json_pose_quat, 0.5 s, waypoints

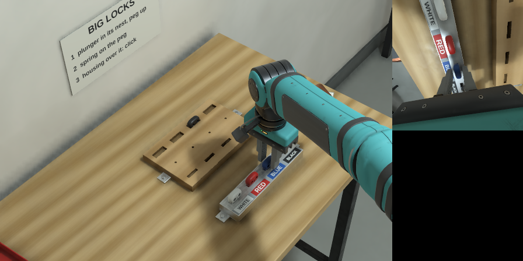R 590 -48 47, 0 0 -100, 92 40 0, 24. Camera -210 479 1141, 63 -28 -72, -43 -90 -3
{"arm": {"position": [0.590, -0.048, 0.047], "rotation": [0.001, -0.547, -0.837, 0.001], "gripper": 0.024}}

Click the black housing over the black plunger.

{"arm": {"position": [0.633, -0.029, 0.074], "rotation": [0.000, -0.547, -0.837, 0.001]}}
